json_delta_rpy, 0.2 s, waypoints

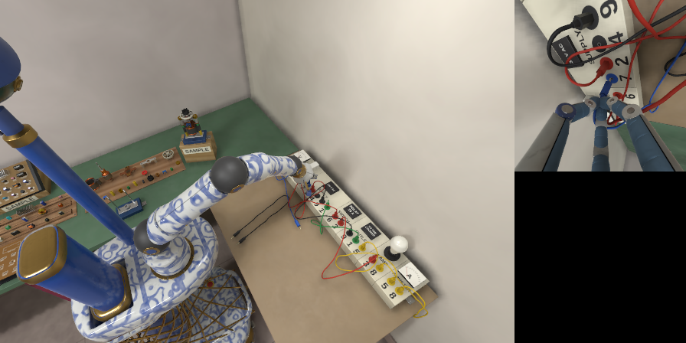R 698 66 132, 50 24 -84, -62 77 -15, 0, tips 0 -8 148, 5 3 148, -7 6 149. Base. Camera 235 -506 1052, 24 60 -76, 88 -47 -10

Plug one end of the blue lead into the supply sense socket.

{"arm": {"position": {"x": 0.0, "y": 0.6, "z": -1.1}, "thumb": {"thumb_x": 0.0, "thumb_y": 6.1, "thumb_z": -2.9}, "index": {"index_x": -7.0, "index_y": -4.0, "index_z": -4.1}, "middle": {"middle_x": 8.3, "middle_y": -7.0, "middle_z": -5.2}}}
